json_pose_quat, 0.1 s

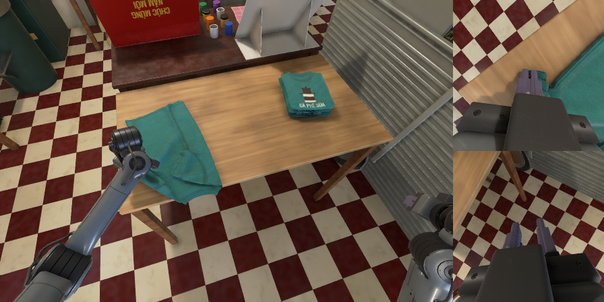R 475 -461 952, 51 -26 -82, -45 -89 0, 30. L 539 404 802, 0 30 -95, 93 -35 -12, 3. Base. Head 8 58. Camera 228 10 1506, 53 7 -85, 14 -99 0
{"right": {"position": [0.475, -0.461, 0.952], "rotation": [0.068, 0.928, -0.221, 0.293], "gripper": 0.030}, "left": {"position": [0.539, 0.404, 0.802], "rotation": [0.129, -0.818, -0.554, -0.085], "gripper": 0.003}, "base": [0.000, 0.000, 0.000], "head": [0.139, 1.011]}

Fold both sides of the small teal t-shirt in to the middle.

{"left": {"position": [0.535, 0.406, 0.807], "rotation": [0.127, -0.814, -0.558, -0.098], "gripper": 0.000}, "head": [0.137, 1.011]}
